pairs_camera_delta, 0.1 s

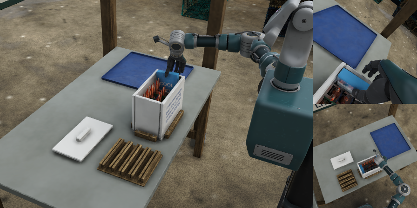R 69 -147 1662, -23 88 41, 34 -33 88, 47, tips 29 29 126, 27 91 124, 4 92 126, -16 76 121, -29 99 105. Base. Camera 1063, 4 -81 -58

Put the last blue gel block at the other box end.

position x=+1 y=+11 z=+6 rotation rx=-0.7 ry=+0.6 rz=+1.4 grip=-15 thumb thumb_x=-3 thumb_y=+23 thumb_z=-7 index index_x=+0 index_y=+0 index_z=-1 middle middle_x=+0 middle_y=+1 middle_z=+0 ring ring_x=+2 ring_y=-17 ring_z=-4 little little_x=+1 little_y=+0 little_z=+0 | base forward=+0 left=+0 turn_left=+0.0
